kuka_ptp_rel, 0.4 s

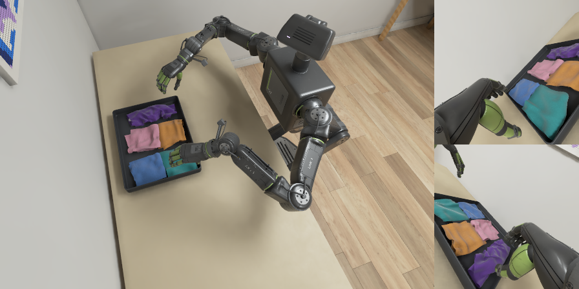R joints 72 68 -59 118 63 -50 30, 527 -221 927, 37 17 -91, 83 39 40, 56, tips 15 12 124, 21 82 126, 4 83 125, -12 83 121, -27 85 109. L joints 76 51 -58 110 57 -66 36, 561 165 933, 29 -12 -95, -88 35 -31, 83, tips 15 2 125, 21 -96 126, 4 -96 126, -13 -97 122, -27 -96 107. Torso joints 261. Base. Camera 610 660 1835, -18 -49 -85, -94 33 0

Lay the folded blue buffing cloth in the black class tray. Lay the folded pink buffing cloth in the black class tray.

R: PTP_REL {A1 -0.02, A2 -0.07, A3 -0.03, A4 -0.13, A5 0.03, A6 0.03, A7 -0.08}
R: GRIP(56.1)
L: PTP_REL {A1 -2.64, A2 7.93, A3 2.84, A4 6.02, A5 4.93, A6 4.42, A7 -3.80}
L: GRIP(82.8)
